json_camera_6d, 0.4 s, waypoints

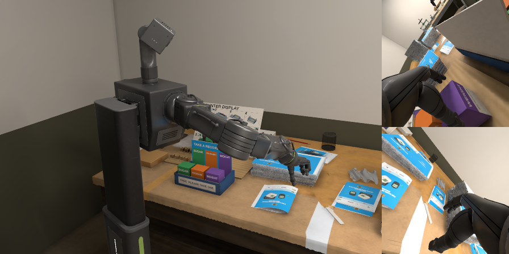R 408 191 1339, 28 91 31, 70 -41 58, 67, tips 13 -1 104, 20 79 105, 5 79 105, -8 34 55, -18 32 50. L 112 102 1992, 20 91 37, -76 -10 64, 81, tips 13 9 104, 20 -88 105, 6 -89 106, -9 -34 55, -18 -33 50. Base. Camera 1672, -3 -94 -33
{"right": {"position": [0.408, 0.191, 1.339], "rotation": [-0.659, -0.055, 0.750, 0.699, -0.412, 0.584], "gripper": 0.067, "thumb": [0.013, -0.001, 0.104], "index": [0.020, 0.079, 0.105], "middle": [0.005, 0.079, 0.105], "ring": [-0.008, 0.034, 0.055], "little": [-0.018, 0.032, 0.050]}, "left": {"position": [0.112, 0.102, 1.992], "rotation": [-0.620, 0.405, -0.672, -0.760, -0.097, 0.643], "gripper": 0.081, "thumb": [0.013, 0.009, 0.104], "index": [0.020, -0.088, 0.105], "middle": [0.006, -0.089, 0.106], "ring": [-0.009, -0.034, 0.055], "little": [-0.018, -0.033, 0.050]}, "base": [0.000, 0.000, 0.000]}

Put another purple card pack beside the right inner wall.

{"right": {"position": [0.408, 0.191, 1.339], "rotation": [-0.659, -0.055, 0.750, 0.699, -0.412, 0.584], "gripper": 0.067, "thumb": [0.013, 0.000, 0.104], "index": [0.020, 0.079, 0.105], "middle": [0.005, 0.079, 0.105], "ring": [-0.008, 0.034, 0.055], "little": [-0.018, 0.032, 0.050]}, "left": {"position": [0.112, 0.119, 1.997], "rotation": [-0.619, 0.407, -0.671, -0.760, -0.098, 0.642], "gripper": 0.081, "thumb": [0.013, 0.010, 0.104], "index": [0.020, -0.089, 0.105], "middle": [0.005, -0.089, 0.105], "ring": [-0.009, -0.034, 0.054], "little": [-0.018, -0.033, 0.049]}, "base": [0.000, 0.000, -0.001]}
